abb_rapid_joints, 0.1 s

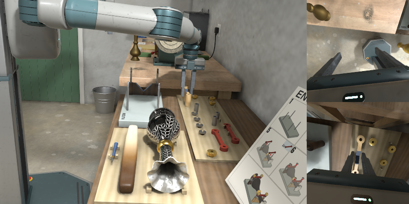R joints 87 26 -99 82 -92 79 -19, 682 -135 850, 0 0 -100, 97 -25 0, 27. L joints 105 70 -80 138 112 -102 71, 380 332 1078, 0 0 -100, 0 -100 0, 128. Torso joints 687. Base. Camera 180 -1302 1237, 27 91 -33, 96 -26 5
T_ROB_R: MoveAbsJ [86.9,25.6,-99.2,82.3,-91.9,79.1,-18.5], vmax, fine, tool0;
T_ROB_R: g_MoveTo 27.4;
T_ROB_L: MoveAbsJ [105.2,69.6,-79.5,137.9,112.2,-102.2,71.2], vmax, fine, tool0;
T_ROB_L: g_MoveTo 128.0;
Set_torso [686.9];
Set_base [0.0,0.0,0.0];

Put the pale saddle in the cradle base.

T_ROB_R: MoveAbsJ [85.4,25.4,-99.5,81.4,-92.6,77.9,-19.0], vmax, fine, tool0;
T_ROB_R: g_MoveTo 25.9;
